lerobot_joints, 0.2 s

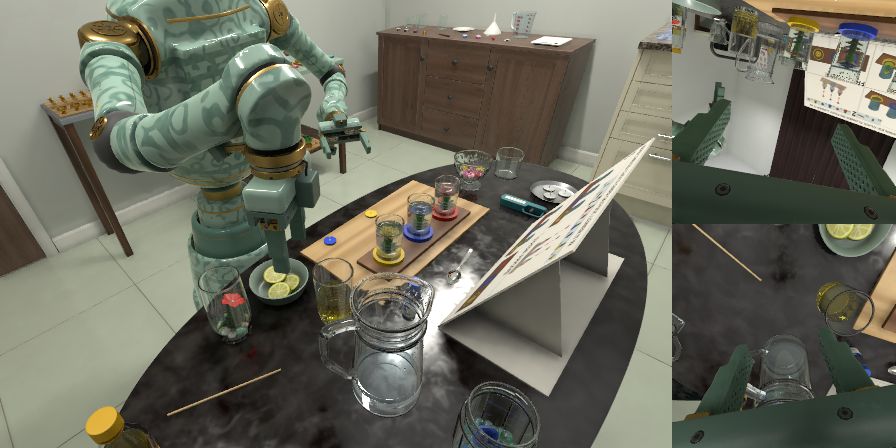R joints 79 36 -37 61 115 -150 53, 604 -399 978, 0 0 -100, -30 95 0, 60. L joints 24 51 -57 128 -20 -20 -112, 432 66 894, 66 -73 -15, 74 67 0, 92. Torso joints 282. Base. Camera 876 -705 1300, -44 69 -58, 86 51 -5
{"right_j1.pos": 78.5, "right_j2.pos": 36.4, "right_j3.pos": -36.6, "right_j4.pos": 60.6, "right_j5.pos": 114.7, "right_j6.pos": -150.4, "right_j7.pos": 52.7, "right_grip.pos": 55, "left_j1.pos": 23.5, "left_j2.pos": 50.5, "left_j3.pos": -56.7, "left_j4.pos": 127.5, "left_j5.pos": -19.6, "left_j6.pos": -19.9, "left_j7.pos": -111.6, "left_grip.pos": 83, "t1.pos": 282.2, "forward.pos": 0.0, "left.pos": 0.0, "turn_left.pos": 0.0}

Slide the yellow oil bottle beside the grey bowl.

{"right_j1.pos": 78.5, "right_j2.pos": 36.4, "right_j3.pos": -36.6, "right_j4.pos": 60.7, "right_j5.pos": 114.8, "right_j6.pos": -150.4, "right_j7.pos": 52.8, "right_grip.pos": 55, "left_j1.pos": 23.5, "left_j2.pos": 50.6, "left_j3.pos": -56.7, "left_j4.pos": 127.6, "left_j5.pos": -19.6, "left_j6.pos": -19.9, "left_j7.pos": -111.6, "left_grip.pos": 83, "t1.pos": 282.2, "forward.pos": -13.4, "left.pos": -48.1, "turn_left.pos": 0.3}
